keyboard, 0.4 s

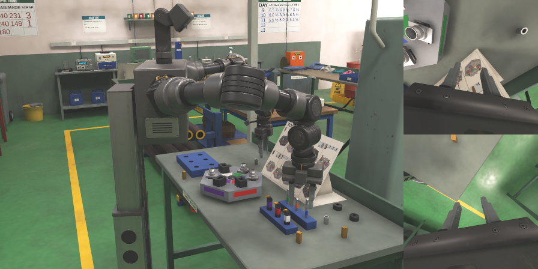R 283 519 1069, 0 100 0, 93 0 -36, 44. L 291 610 1862, 0 100 0, 56 0 83, 44. Base. Camera 751, -1 27 96, 100 2 0

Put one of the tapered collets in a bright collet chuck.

L> a2 f7 w88 e1
